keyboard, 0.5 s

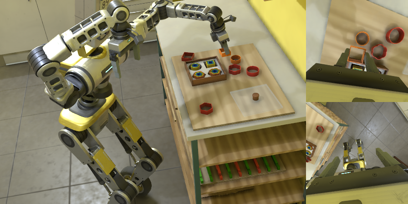R -182 831 1257, 0 100 0, -53 0 -85, 110. L 229 1159 1816, 25 97 6, 21 0 -98, 45. Base. Camera 1247, -7 62 78, 99 11 0

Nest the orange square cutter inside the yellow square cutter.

L> a64 f8 s33 e3 x3
